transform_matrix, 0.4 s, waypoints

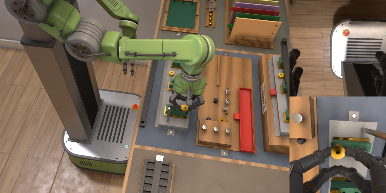R 399 -219 891, 0 -1 -100, -100 -8 0, 18, tips 19 -16 146, 18 18 146, -18 5 143, -18 -5 143. L 127 179 603, 0 0 -100, 0 -100 0, 126, tips 18 74 147, 18 -74 147, -18 -74 147, -18 74 147. Base. Camera 357 -750 1692, -10 55 -83, 99 17 -1
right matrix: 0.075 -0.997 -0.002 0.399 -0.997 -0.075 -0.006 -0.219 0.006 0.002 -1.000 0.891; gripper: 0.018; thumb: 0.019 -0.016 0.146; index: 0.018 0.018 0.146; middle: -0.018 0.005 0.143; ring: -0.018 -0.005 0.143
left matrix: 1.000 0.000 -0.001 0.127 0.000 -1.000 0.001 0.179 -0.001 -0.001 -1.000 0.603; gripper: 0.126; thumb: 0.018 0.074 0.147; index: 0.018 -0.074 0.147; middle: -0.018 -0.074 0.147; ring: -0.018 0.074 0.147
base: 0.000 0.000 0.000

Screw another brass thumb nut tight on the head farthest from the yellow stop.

right matrix: -0.074 -0.997 -0.003 0.402 -0.997 0.074 -0.005 -0.219 0.005 0.003 -1.000 0.892; gripper: 0.003; thumb: 0.018 0.013 0.131; index: 0.018 -0.022 0.122; middle: -0.018 -0.025 0.121; ring: -0.018 0.026 0.121
left matrix: 1.000 0.000 -0.001 0.126 0.000 -1.000 0.000 0.179 -0.001 0.000 -1.000 0.603
